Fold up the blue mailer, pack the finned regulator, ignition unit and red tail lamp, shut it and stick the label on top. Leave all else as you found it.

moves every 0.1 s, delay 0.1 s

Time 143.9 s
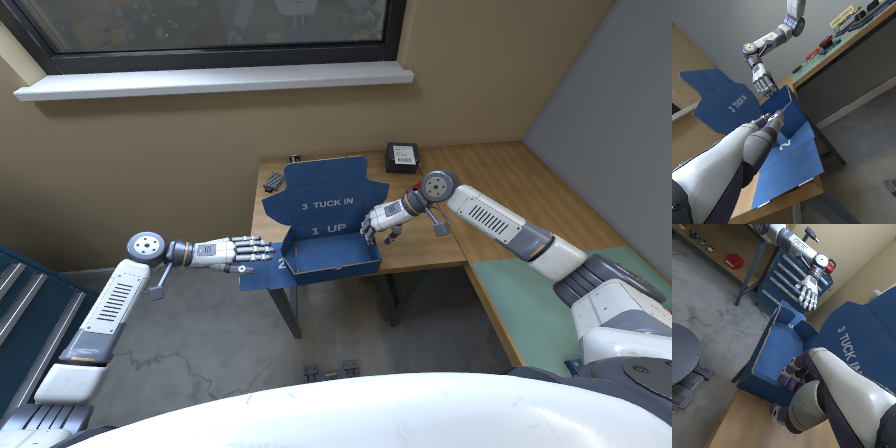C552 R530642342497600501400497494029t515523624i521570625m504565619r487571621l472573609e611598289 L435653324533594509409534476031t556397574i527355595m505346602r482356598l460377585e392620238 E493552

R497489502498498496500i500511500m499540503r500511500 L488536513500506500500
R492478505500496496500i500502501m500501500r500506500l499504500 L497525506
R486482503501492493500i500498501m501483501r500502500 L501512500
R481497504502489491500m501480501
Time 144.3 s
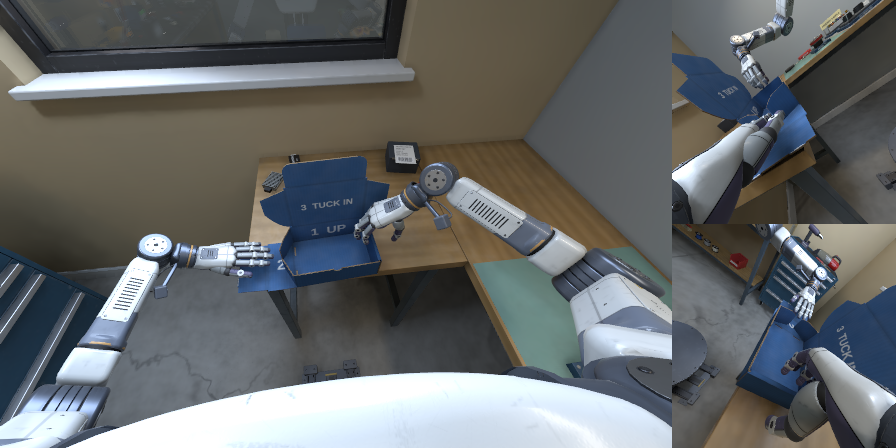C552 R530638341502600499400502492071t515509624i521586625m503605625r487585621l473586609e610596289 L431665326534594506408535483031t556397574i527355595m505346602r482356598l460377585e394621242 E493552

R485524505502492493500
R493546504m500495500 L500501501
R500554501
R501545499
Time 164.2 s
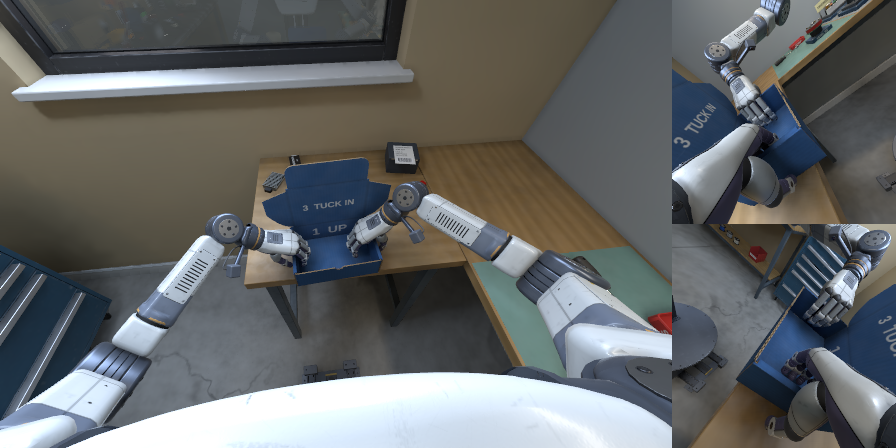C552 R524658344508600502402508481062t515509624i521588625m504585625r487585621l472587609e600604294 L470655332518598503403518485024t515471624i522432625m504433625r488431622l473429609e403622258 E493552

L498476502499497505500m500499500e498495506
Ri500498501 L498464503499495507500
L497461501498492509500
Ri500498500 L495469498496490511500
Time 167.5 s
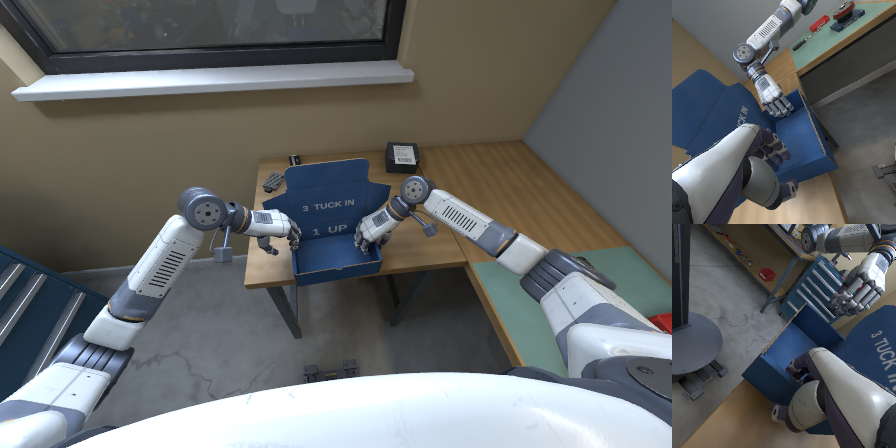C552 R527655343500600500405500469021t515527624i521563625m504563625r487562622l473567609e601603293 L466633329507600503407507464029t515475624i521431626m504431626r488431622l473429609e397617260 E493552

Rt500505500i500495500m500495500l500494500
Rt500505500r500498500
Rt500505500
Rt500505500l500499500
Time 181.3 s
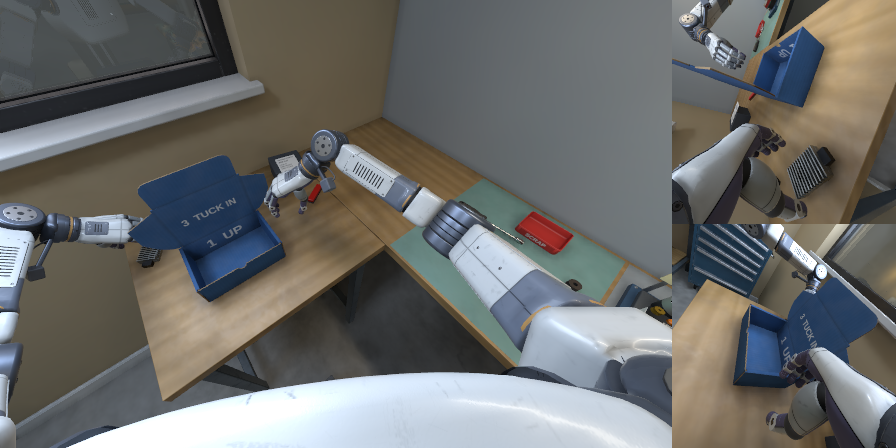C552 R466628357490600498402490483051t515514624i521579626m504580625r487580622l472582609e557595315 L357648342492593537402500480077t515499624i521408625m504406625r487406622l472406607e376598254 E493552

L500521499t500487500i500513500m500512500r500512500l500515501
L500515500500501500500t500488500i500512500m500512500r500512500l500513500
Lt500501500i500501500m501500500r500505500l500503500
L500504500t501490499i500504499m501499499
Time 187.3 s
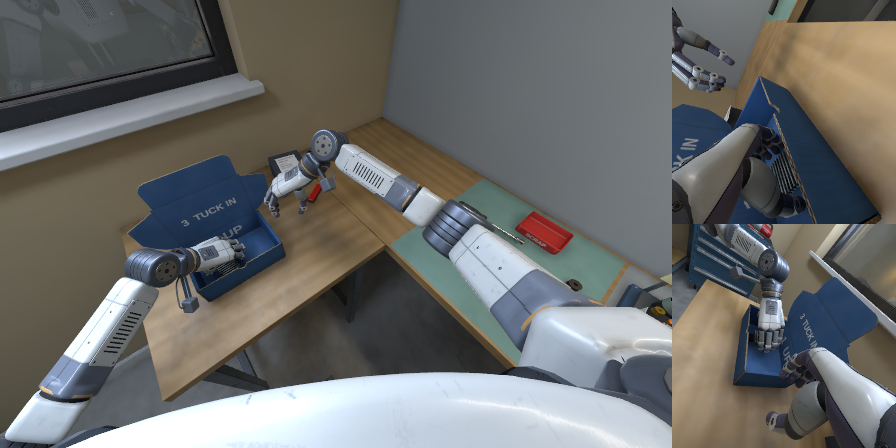C552 R467628357490600498402490483051t515514624i521579626m504580625r487580622l472582609e557595315 L419658331477593529421500439078t515499625i521406626m504407625r487410622l472408608e389619226 E493552

Ll500498499
Lt500499500
L500495500
L500483500l499497499
L500468500
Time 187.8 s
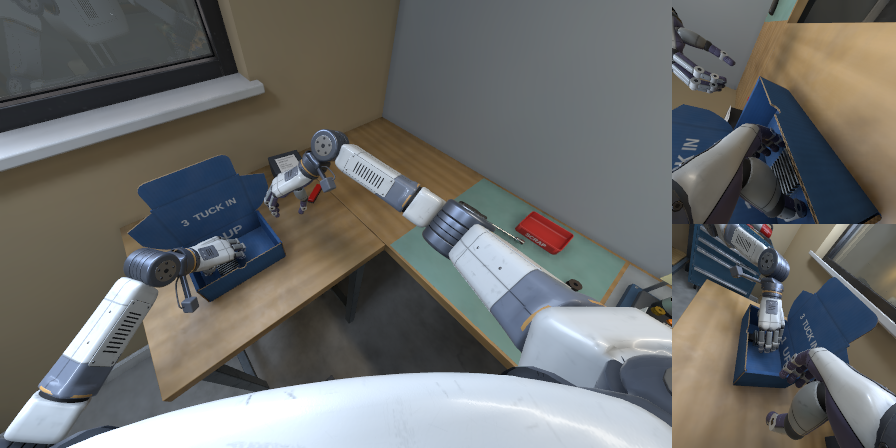C552 R467628357490600498402490483051t515514624i521579626m504580625r487580622l472582609e557595315 L419656331477593529421500439081t515501624i521405626m504405625r487405622l473407608e389619226 E493552

L500453500e491491510
L495450496
L482460487501499501500
L470479477502499502500
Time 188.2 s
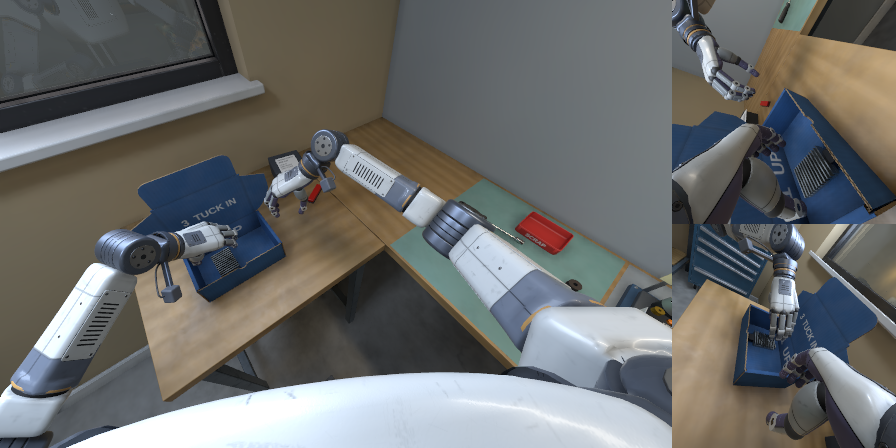C552 R466628357490600498402490483051t515514624i521579626m504580625r487580622l472582609e557595315 L418639330477593530421500439081t515501624i521405626m504405625r487405622l472404606e385615229 E493552

L459490468503500502500e481475455
L454496463503500502500e486474448
L452499462503500502500e494477446
L452500464503500503500e501482450
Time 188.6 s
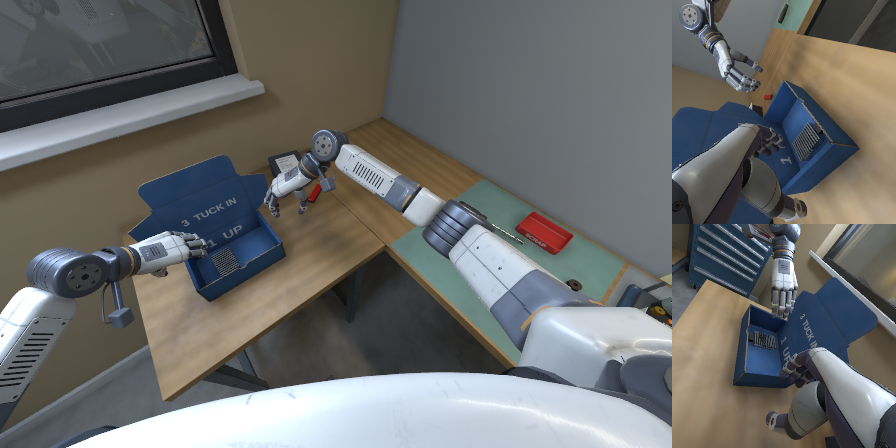C552 R467628357490600498402490483051t515514624i521579626m504580625r487580622l472582609e557595315 L402635318475591533421501438081t515501624i521405626m504405625r487405622l472404606e378606214 E493552

L450500468503499503500e507488457
L448501475502499503500e508493469
L444503486502499503500
L444504501502500503500
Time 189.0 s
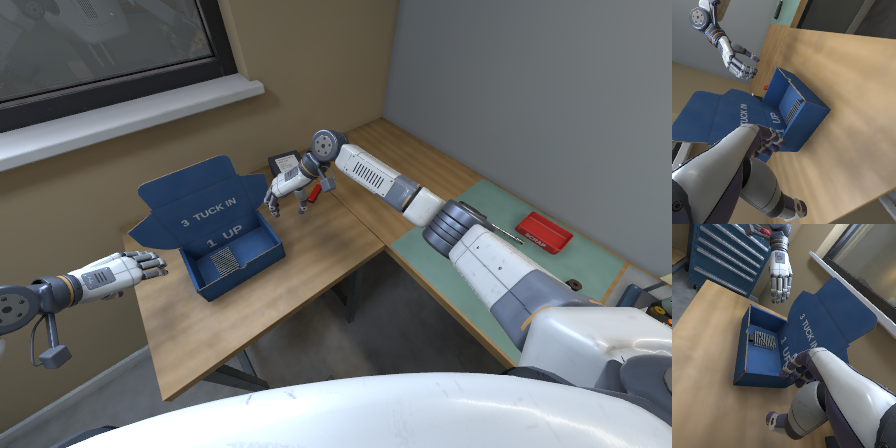C552 R466628357490599498402490483051t515514624i521579626m504580625r487580622l472582609e557595316 L382635306471588537421500438081t515501624i521405626m504405625r487405622l472404606e379600196 E493552

L444505515503499503500
L448505527503499503500
L457506537503499503500
L469505545503500503500
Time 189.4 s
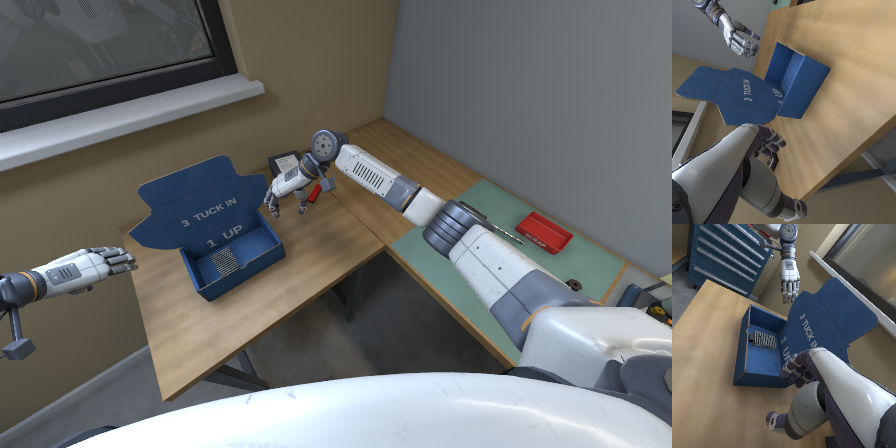C552 R467628357490600498402490483051t515514624i521579626m504580625r487580622l472582609e557595315 L360637313468586540422500438081t515501624i521405626m504405625r487405622l472404606e377599201 E493552

L482505552503500503500
L493505557503500503500
L501506560503499503500
L504506561503499502500
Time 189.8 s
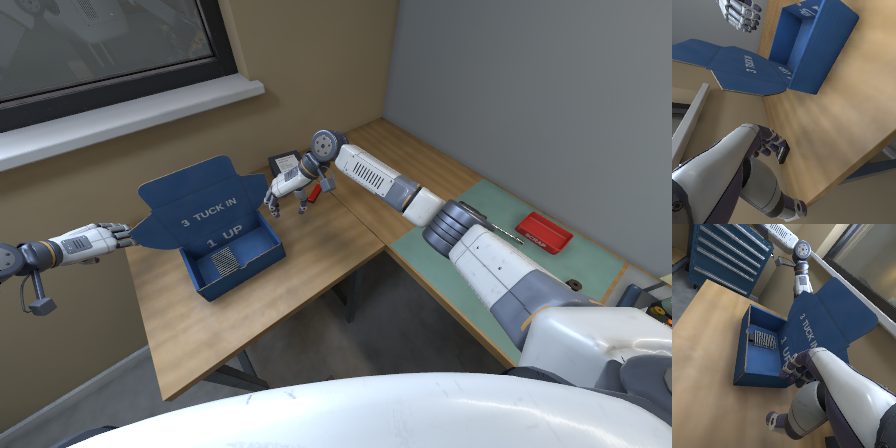C552 R467628357490600498402490483051t515514624i521579626m504580625r487580622l472582609e557595315 L353639333465583543422500437081t515501624i521405626m504405625r487405622l472404606e372599219 E493552

L505506561504499502500
L506505561504500503500
L506505561504500503500
L506505561503500503500
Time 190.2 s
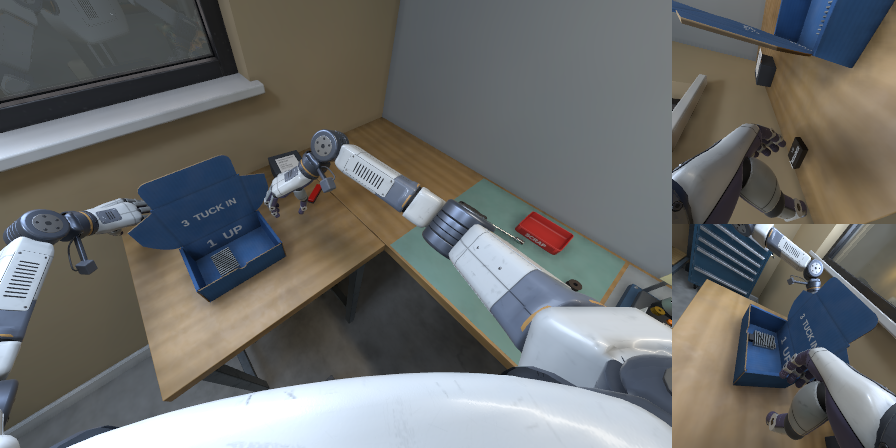C552 R467628357490600498402490483051t515514624i521579626m504580625r487580622l472582609e557595315 L354641357462580547423500437081t515501624i521405626m504405625r487405622l472404606e376603242 E493552

L506506562503500502500
L506504552503500502500
L505502531
hold
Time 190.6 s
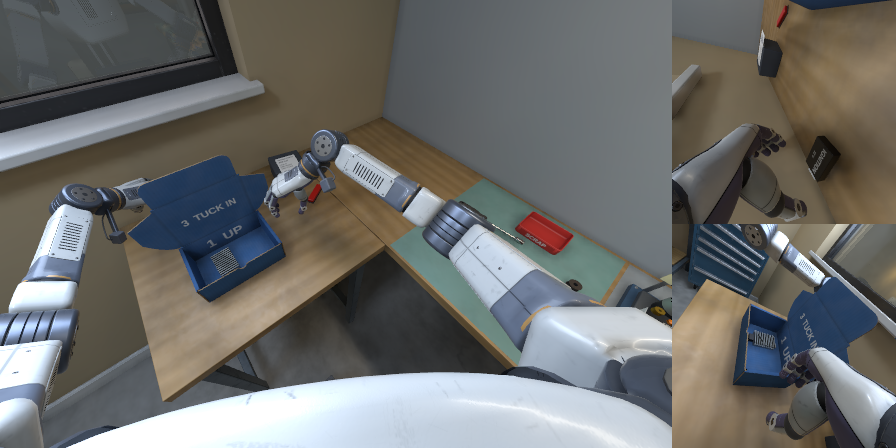C552 R466628357490600498402490483051t515514624i521579626m504580625r487580622l472582609e557595315 L355643379460577549423500437081t515501624i521405626m504405625r487405622l472404606e385601266 E493552

hold
hold
L503514497496497497500t500497500i500503500m500504500r500503500l500503501
L505527495493494494500t500488500i500512500m500512500r500511500l500511503
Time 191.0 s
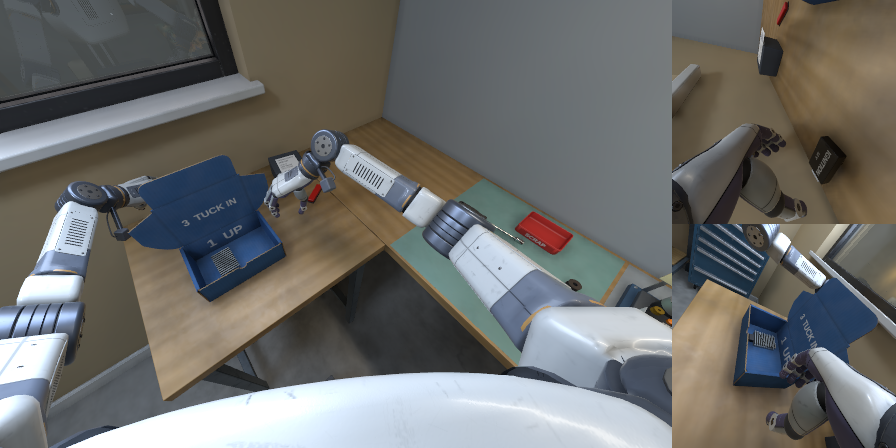C552 R467628357490600498402490483051t515514624i521579626m504580625r487580622l472582609e557595316 L355643380459577550423500436080t515501624i521405626m504406625r487405622l472404607e386601269 E493552

L506533494492493493500m500512500r500511500l500509502
L504528495494495495500t500489500i500511500m500512500r500511500l500515501
L502522496496497497500t500490500i500512500m500512500r500512500l500513500
L501516499t500490500i500512500m500512500r500512500l500512500
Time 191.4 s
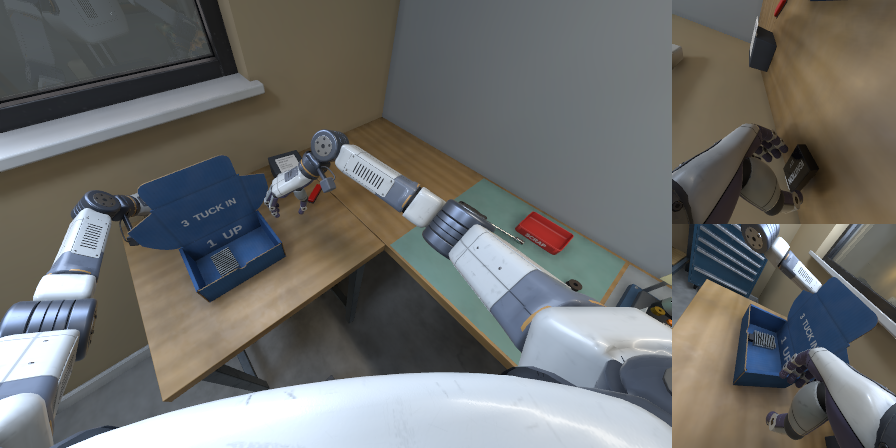C552 R467628357490600498402490483051t515514624i521579626m504580625r487580622l472582609e557595315 L357655377463584539428500430053t515488625i521420626m504421625r487419622l472420609e389602271 E493552

Lt500491500m500510500r500512500l500505500
L500503500t500501500i500501500m499500500r500507500l500504500
Lt501490498i500505499m500501499
Lt502478495i499510497m500504498
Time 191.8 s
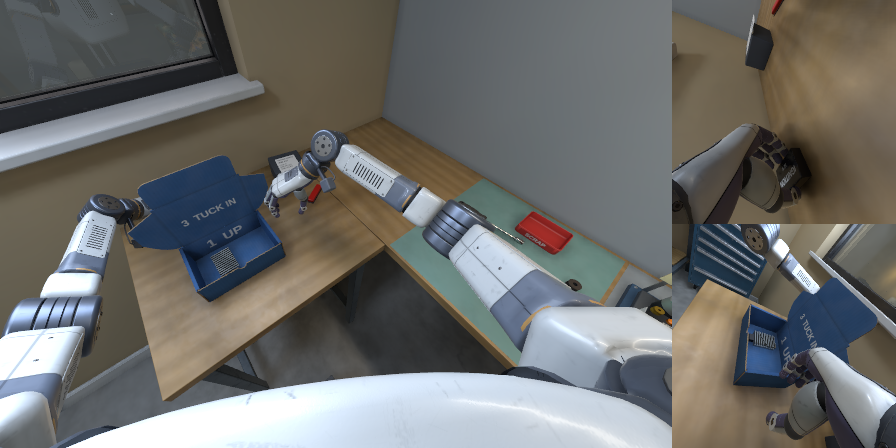C552 R466628357490600498402490483051t515514624i521579626m504580625r487580622l472582609e557595316 L357658377463585538429500430042t514484625i521427626m504428625r487432622l472429609e390602273 E493552

Lt503471492i499514496m501507498
L500501500t503473493i499515496
Lt503473493i500518496m500510498r500502500l500503500
Lm500511498
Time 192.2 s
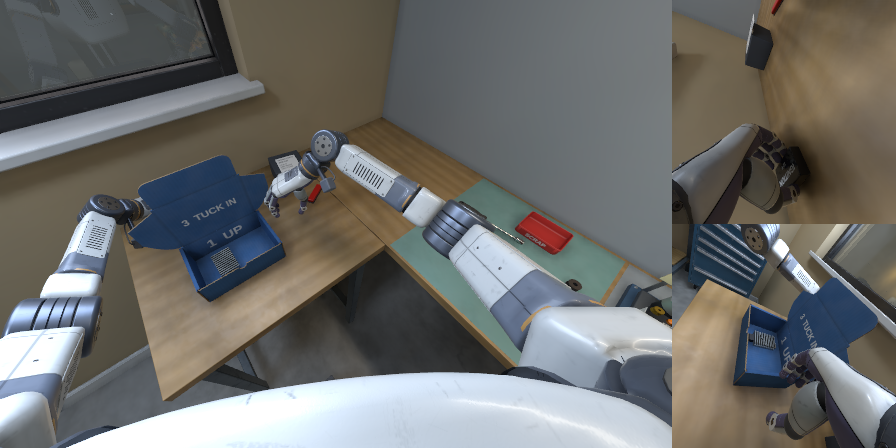C552 R466628357490600498402490483051t515514624i521579626m504580625r487580622l472582609e557595316 L357658377463585538429500430039t515481624i521427625m504427625r487433622l472431609e390602272 E493552

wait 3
L500501500
L500495500
L500486500
L500467500
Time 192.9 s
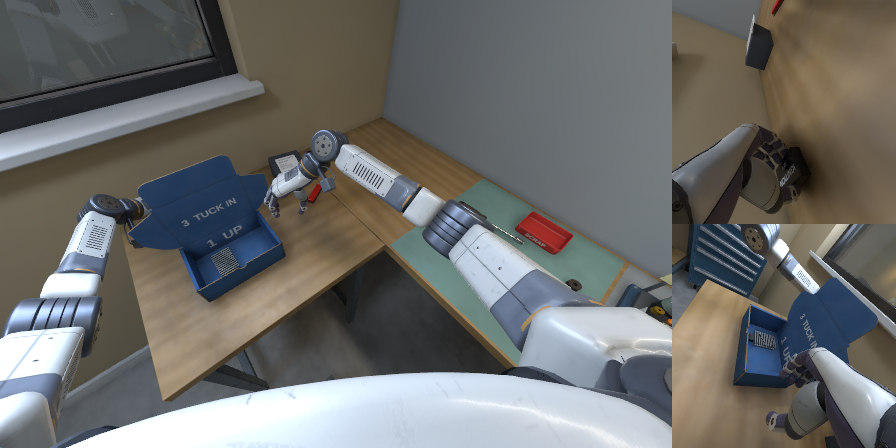C552 R466628357490600498402490483051t515514624i521579626m504580625r487580622l472582609e557595315 L357657377463585538429500430038t515481624i522427626m503429625r487434622l472433609e390602272 E493552

L499453500
L500462500
L500483499
hold
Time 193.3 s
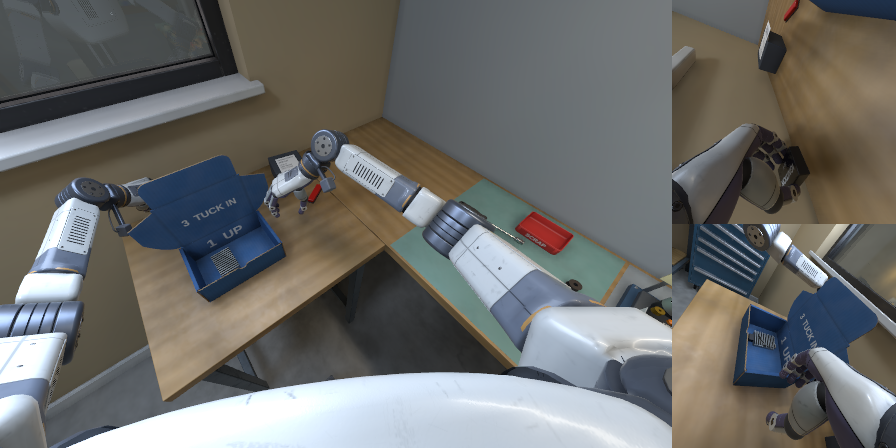C552 R467628357490600498402490483051t515514624i521579626m504580625r487580622l472582609e557595316 L357643377463585538429500430038t515481624i522427626m503429626r487434622l472433609e386600269 E493552

hold
L500500501
L499498488
L497496466t501473492
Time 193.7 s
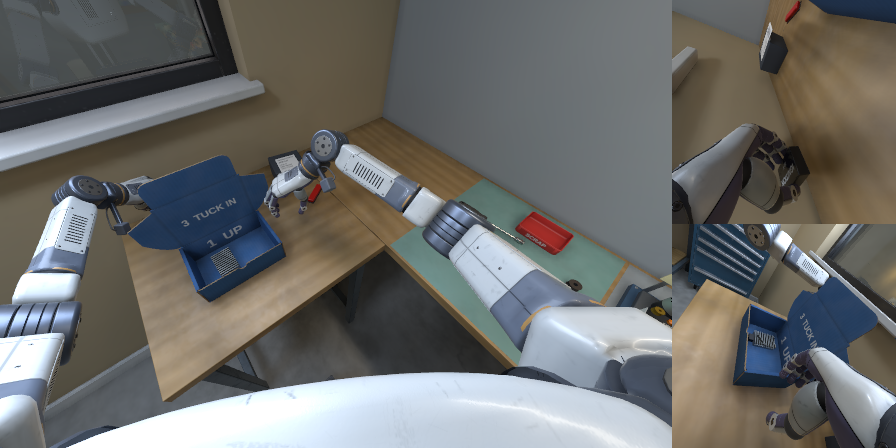C552 R467628357490600498402490483051t515514624i521579626m504580625r487580622l472582609e557595315 L357643377463585537429500430038t515481624i522427626m504429626r487434622l472433609e386600269 E493552

L495496446500501500500
L494495438
L495494439500502499500
L495494440
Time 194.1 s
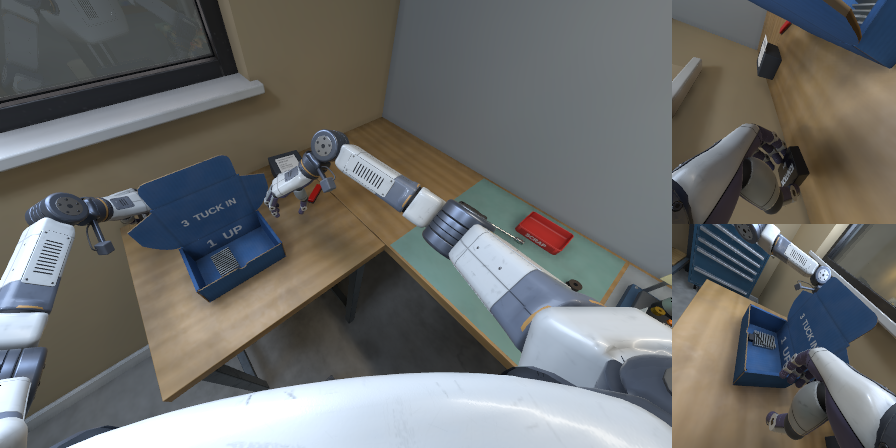C552 R467628357490600498402490483051t515514624i521579626m504580625r487580622l472582609e557595315 L356641360463585538428500431038t515480624i522427626m503428626r487434622l472433609e378603249 E493552

L495495441500502500500
L495495440
L497494440500501500500
L501494440500501499500
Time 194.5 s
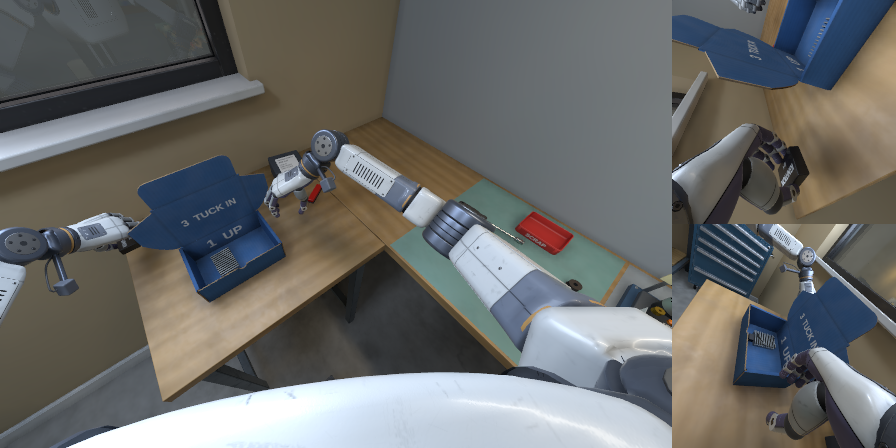C552 R467628357490599498402490483051t515514624i521579626m504580625r487580622l472582609e557595315 L354639336464585539426500432038t515480624i522427626m503428626r487434622l472433609e371599224 E493552

L511494445
L525495451499502500500
L539494460
L548495470
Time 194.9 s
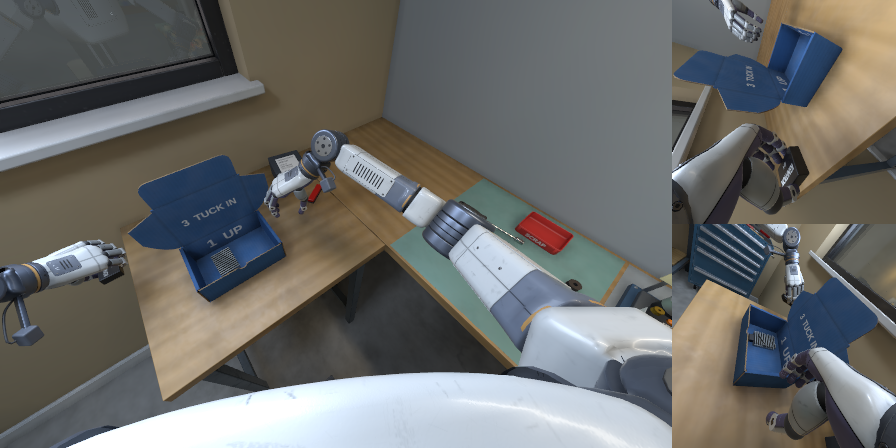C552 R467628357490599498402490483051t515514624i521579626m504580625r487580622l472582609e557595315 L359637314465585540425500434038t515480624i522427626m503428626r487434622l472433609e374596202 E493552

L554496482500501500500
L557497494
L556499509500502499500e503511507
L553501522e498514524
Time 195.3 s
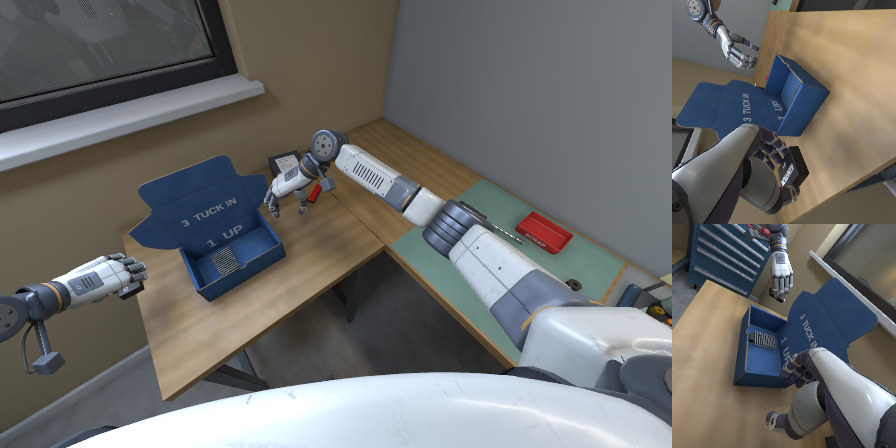C552 R466628357490600498402490483051t515514624i521579626m504580625r487580622l472582609e557595316 L379635306465584540424500435038t515480624i522427626m503428626r487434622l472433609e380598192 E493552

L549502532e495516538
L547502536500501500500e498520546
L545503537500502500500t503474493i498519495m501510496e505525549
L546503538e513529552
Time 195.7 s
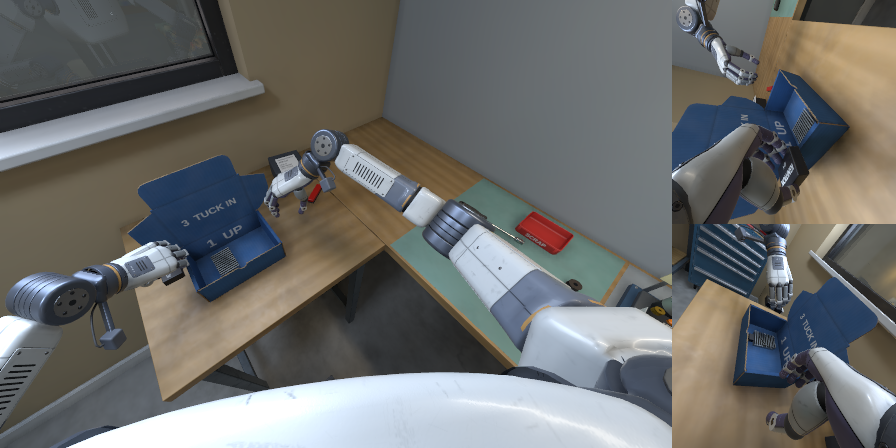C552 R467628357490600498402490483051t515514624i521579626m504580625r487580622l472582609e557595315 L399635317466585541423500436038t515480624i522427626m503428626r487434622l472433609e379605205 E493552

L546503538e520530552
L547503538500502500500e526529551
L547502538
L547503539501502499500
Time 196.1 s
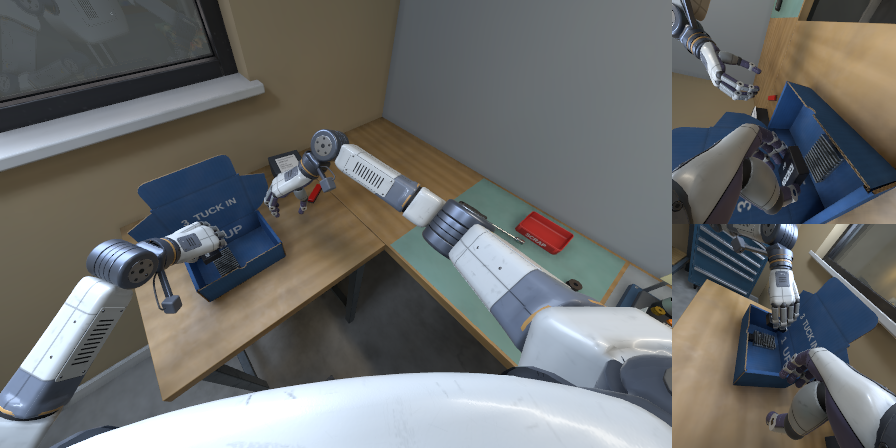C552 R467628357490600498402490483051t515514624i521579626m504580625r487580622l472582609e557595315 L417637332466585541422499437038t516480624i521427626m504429625r487434622l472433609e386617226 E493552

L538511531
L525524520500501500500
L512535509t501473493m501509497
L504541502
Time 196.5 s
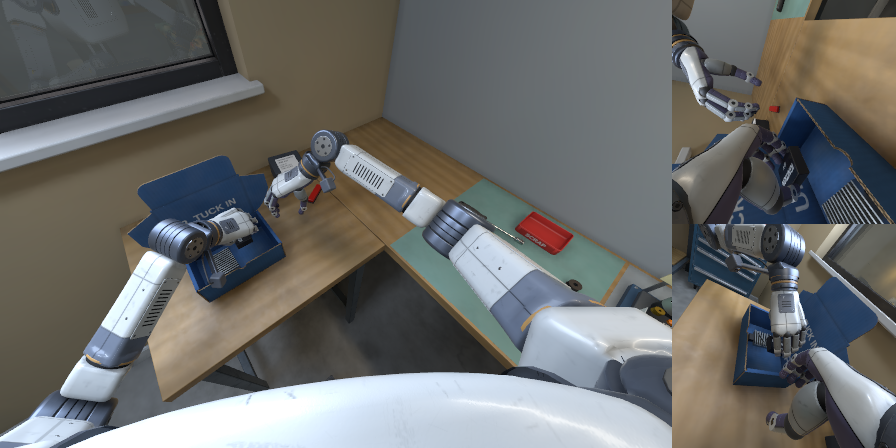C552 R466628357490600498402490483051t515514624i521579626m504580625r487580622l472582609e557595315 L433642345467585542421500439038t516480624i521427626m504429625r487434622l472433609e397624241 E493552

L500537499
L500528499
L500516500
L500507500
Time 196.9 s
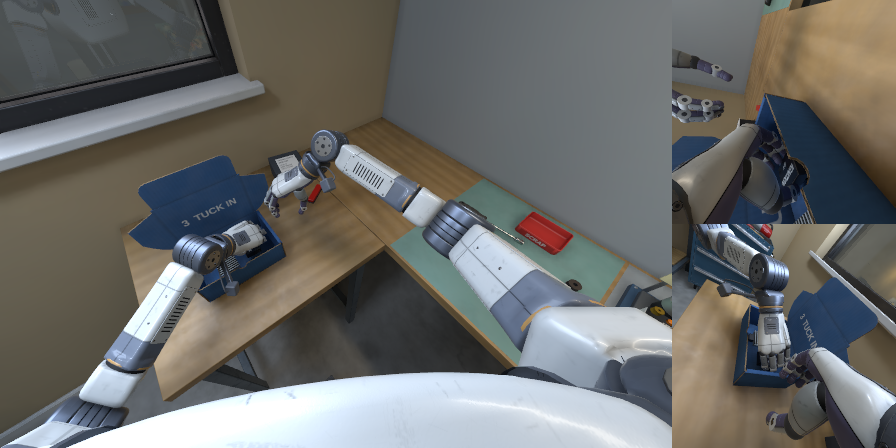C552 R467628357490600498402490483051t515514624i521579626m504580625r487580622l472582609e557595315 L434656346467585542421499439038t515481624i521427626m504429625r487434622l472433609e400626238 E493552

hold
hold
hold
L500503500
R502500501 L501503501 B500500502
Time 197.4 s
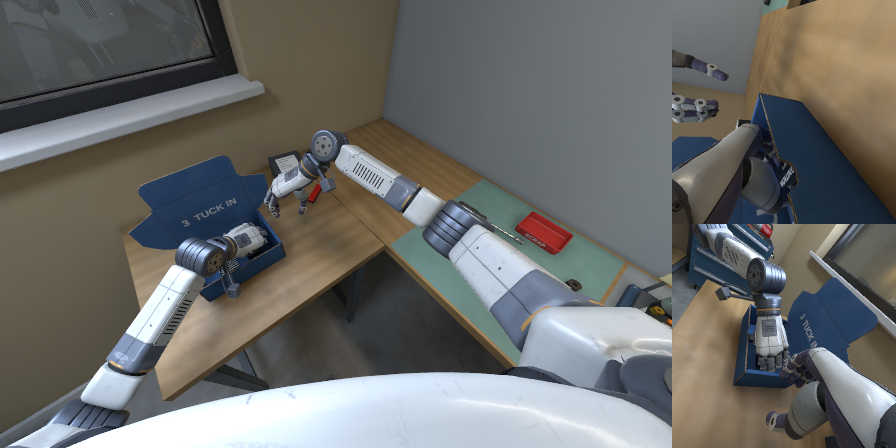C552 R466628357490600498402490483051t515514624i521579626m504580625r487580622l472582609e557595316 L434657346468584543421500439038t515481624i521427626m504429625r487434622l472433609e401627237 E493552

R504500502500501500500 L503503502499501500500 B500500503
R506501502 L505503503t500473493 B500500505
R507501502500502500500 L506503503499502500500 B500500507
R509500502500502500500 L508503504499502500500e506503506 B500500509
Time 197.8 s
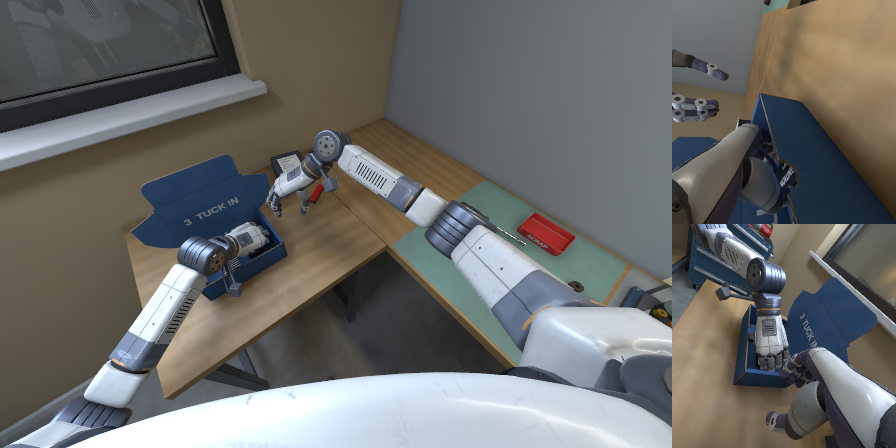C552 R468628357490600498402490484051t515514624i521579626m504580625r487580622l472582609e559595315 L436657347468584543420501440038t515481624i521427626m504429625r487434622l472433609e401627239 E493552

R511500503500502500500 L510503505499503500500e507503507 B500500511
R513501504500502500500 L512503506499503500500 B500500512
R514501504500503500500 L513503506499503500500 B500500514
R516501504500504500500 L515503507499503500500 B500500515
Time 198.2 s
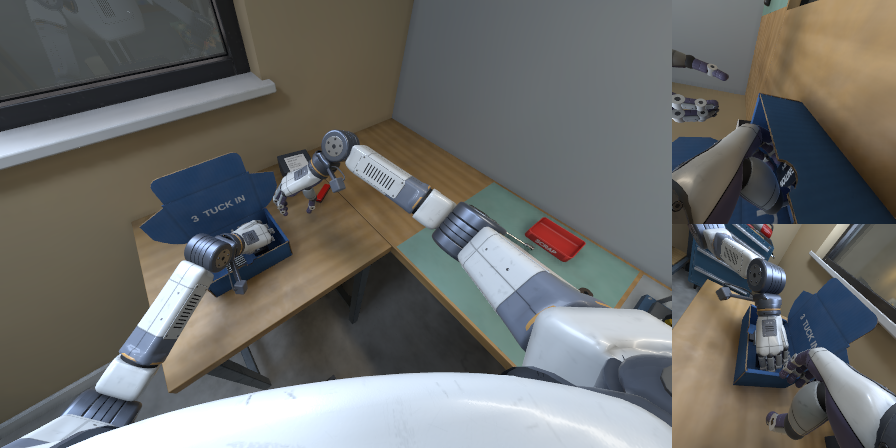C552 R473628358490599499401490487051t515514624i521579626m504580625r487580622l472582609e563596315 L440657349470584545418501443038t515481624i521427626m504429625r487434622l472433609e403628241 E493552

R517500503499504500500 L516503507499504500500 B500500517
R519500504500504500500 L518503507498504500500 B500500518
R520500504500504500500 L519503508498504500500 B500500519
R522501504500504500500 L520503508499504500500 B500500521
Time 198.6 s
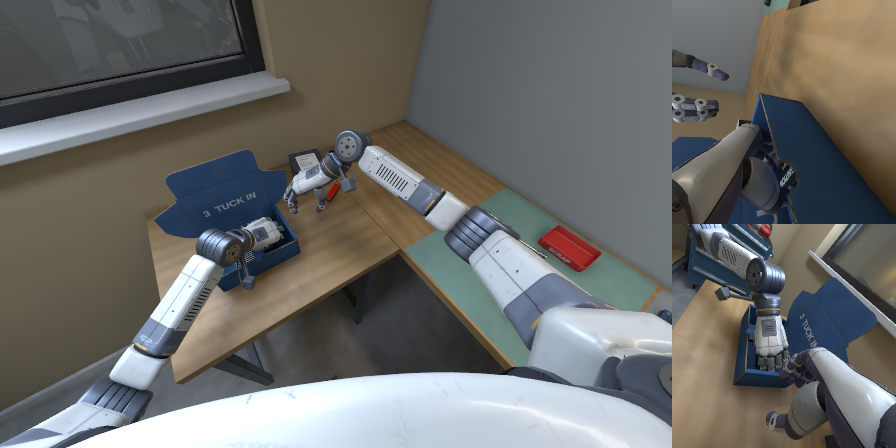C552 R480628360490599499401490492051t515514624i521579626m504580625r487580622l472582609e569597313 L446657352472584546415501447038t514481624i521427626m504429625r487434622l472433609e406628245 E493552

R523501503500504500500 L522503508499505500500 B500500522
R524500503500504500500 L523503508499505500500 B500500523
R525500503500505500500 L524503508499505500500 B500500523
R526500502499505500500 L525503508499506500500 B500500524
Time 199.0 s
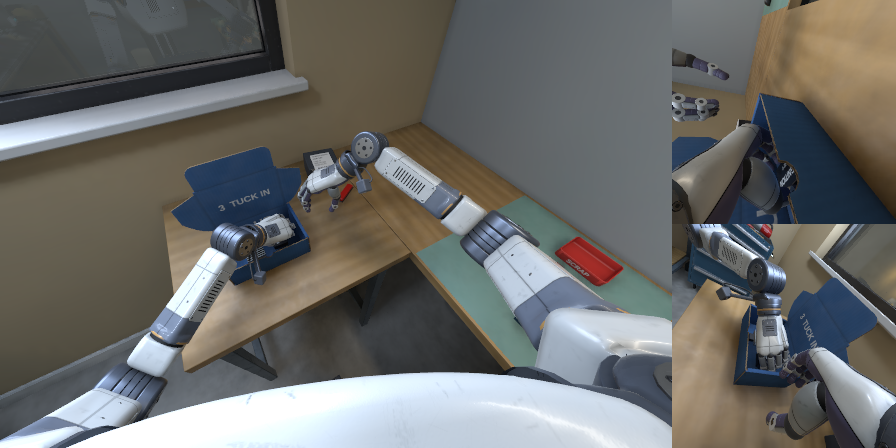C552 R489628361490599500401490498051t515514624i521579626m504580625r487580622l472582609e577598310 L455657355475584547412501452038t514481624i521428626m504429624r487434622l472433609e410629251 E493552

R526501501499505500500 L526503507499506501500 B500500525
R527500502500506500500 L526503507499506501500 B500500525
R527501501500506500500 L527503506499505500500 B500500525
R527501500500505500500 L527503506499505500500 B500500526
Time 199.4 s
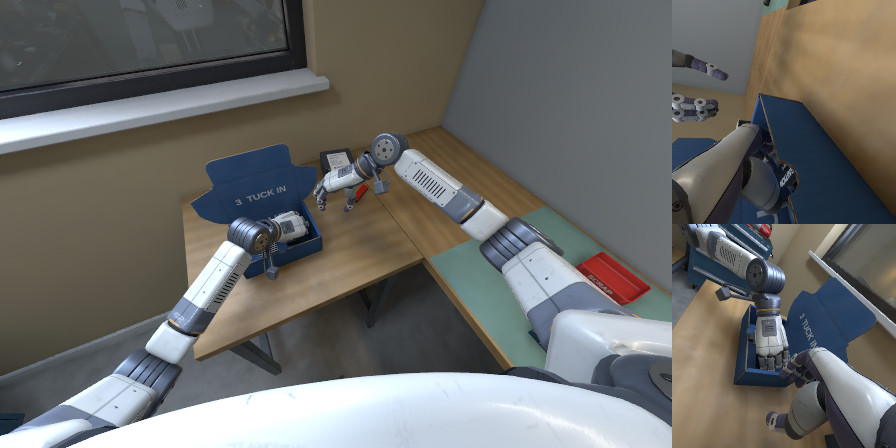C552 R500628361490599501401490506051t515514624i521579626m504580625r487580622l472582609e586598307 L465657358478584549409500459038t514481624i521428626m504429624r487434622l472433609e415629256 E493552

R528500500500505500500 L528503506499506500500 B500500527
R527500500500505500500 L527503505499506500500 B500500526
R527501499499506500500e523496489 L527503504499506500500e517500512 B500500525
R526501498500505500500 L527503504499506500500 B500500525
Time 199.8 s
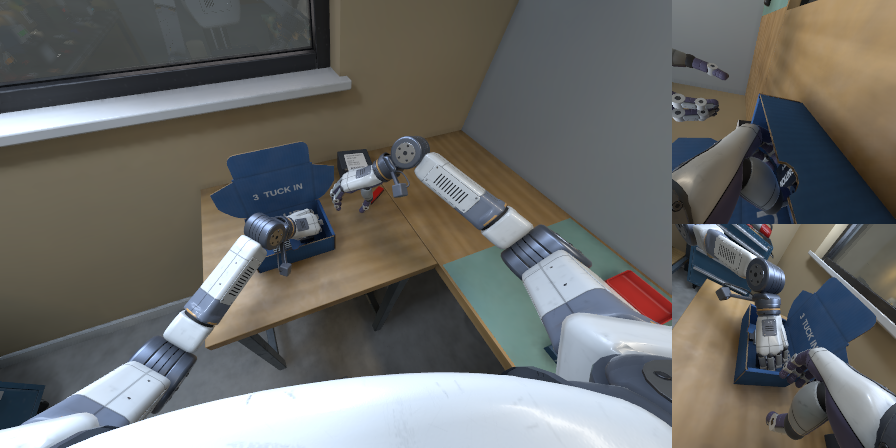C552 R511628361490599501401490513051t515514624i521579626m504580625r487580622l472582609e594598302 L476657360482584551406501466038t514481624i521428626m504429625r487434622l472433609e420628261 E493552

R527501498500505500500 L527503504498506500500 B500500525
R526500498500505500500 L526503503499505501500 B500500524
R524500498500505500500 L525503502499505501500 B500500523
R523501497500505500500 L524503501499505500500 B500500522
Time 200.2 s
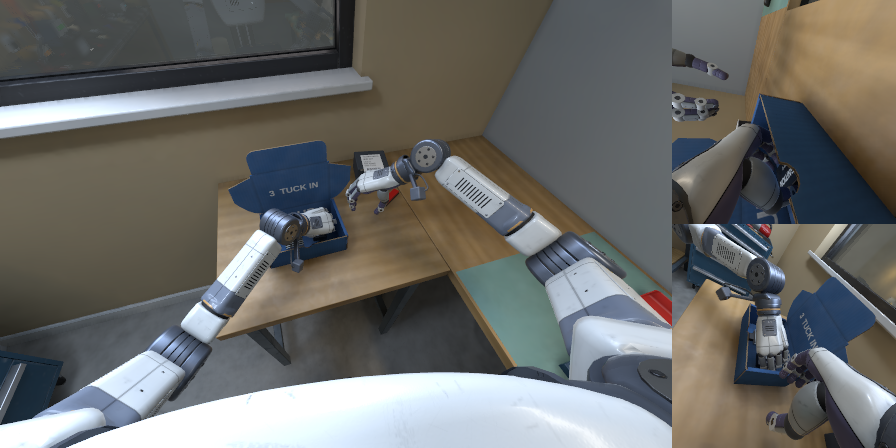C552 R521628360490599502403490520051t515514624i521579626m504580625r487580622l472582609e603596297 L487657362485584552404500472038t514481624i521428626m504429625r487434622l472433609e426628266 E493552

R522500496500504500500 L523503501499505500500 B500500521
R521501496499504500500 L522503501499504500500 B500500520
R520500497499504500500 L521503501499504501500 B500500519
R519501497500504500500 L519503500499504501500 B500500518
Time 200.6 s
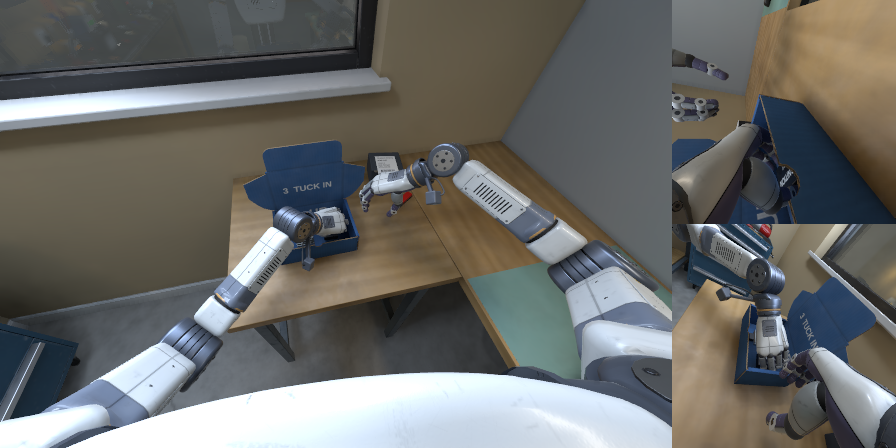C552 R530628358490599502404490526051t515514624i521579626m504580625r487580622l472582609e610595292 L496657363489584553402501478038t514481624i521428626m504429625r487434622l472433609e431627269 E493552

R517501497500503500500 L518503500499504500500 B500500517
R515500497500503500500 L516503500499504500500 B500500515
R514500497500503500500 L515503500 B500500514
R512500497500503500500 L513503499499503500500 B500500512
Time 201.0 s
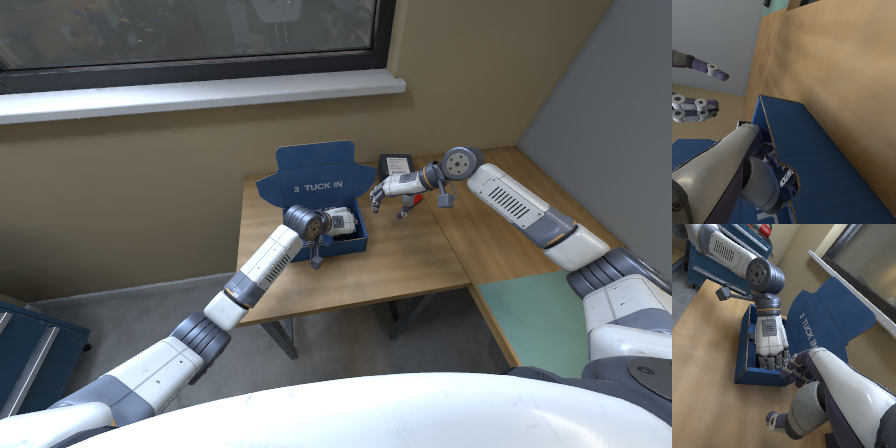C552 R536628357490599503405490531051t515514624i521579626m504580625r487580622l472582609e614594288 L503657363492584553401501483038t514481624i521428626m504429625r487434622l472433609e434626271 E493552

R511501498 L511503499 B500500510
R509501498500502500500 L509503499499502501500 B500500508
R507501499 L507503499 B500500506
R505500499 L505503500 B500500505
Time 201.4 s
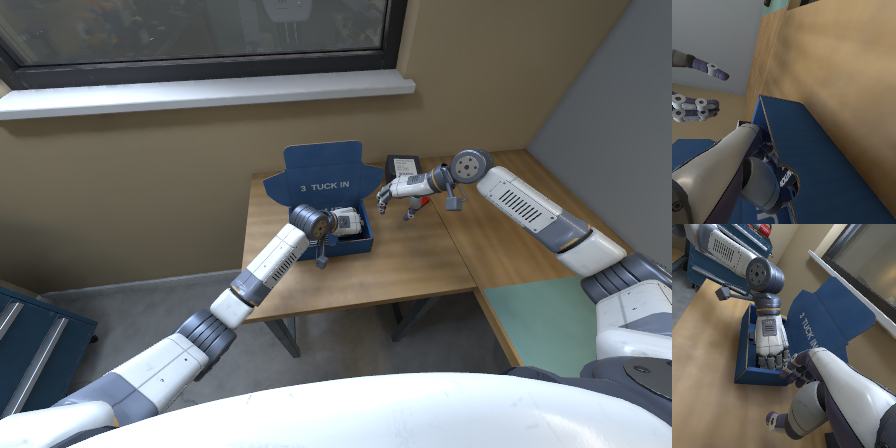C552 R540628356490599503406490534051t515514624i521579626m504580625r487580622l472582609e618592284 L507657363493584554401500486038t514481624i521428626m504429625r487434622l472433609e437626272 E493552

L503503500499501500500t503472493m502508498
R502500500
hold
hold
